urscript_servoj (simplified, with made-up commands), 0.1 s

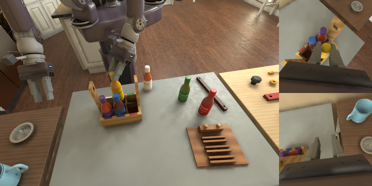R joints 67 -2 68 105 123 36 12, 290 -455 246, 63 -23 -75, -34 -94 0, 32. L joints -47 20 49 96 139 30 14, 313 -189 236, 16 -65 -74, -97 -23 0, 25. Torso joints 881. Base. Camera 755 -290 614, -59 29 -75, 51 86 -7
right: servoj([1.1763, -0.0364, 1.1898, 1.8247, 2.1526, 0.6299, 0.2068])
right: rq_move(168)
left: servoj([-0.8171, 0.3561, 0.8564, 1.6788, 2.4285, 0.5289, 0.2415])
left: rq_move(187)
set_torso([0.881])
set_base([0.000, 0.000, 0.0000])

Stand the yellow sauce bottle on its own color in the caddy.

left: servoj([-0.8159, 0.3900, 0.8851, 1.6448, 2.4570, 0.5516, 0.2067])
left: rq_move(255)
